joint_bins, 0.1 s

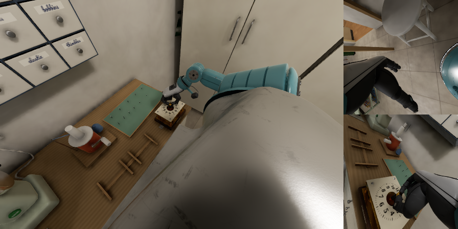R joints -28 47 28 124 71 -63 -26, 333 -384 872, 0 3 -100, 86 52 2, 2, tips 18 34 106, 18 57 108, 6 45 63. L joints -17 36 -35 101 7 -83 80, 103 306 611, -64 -10 -77, -52 -69 51, 96, tips 15 12 123, 21 -106 124, 4 -106 125. Torso joints 321. Base. Camera 103 -59 1364, 31 -46 -83, -83 -56 0

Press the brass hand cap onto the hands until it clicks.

129 128 127 127 128 129 127 0 128 128 128 128 128 128 128 128 128 128 128 128 128 128 128 128 255 128 128 128 128 128 128 128 128 128 128 128 128 128
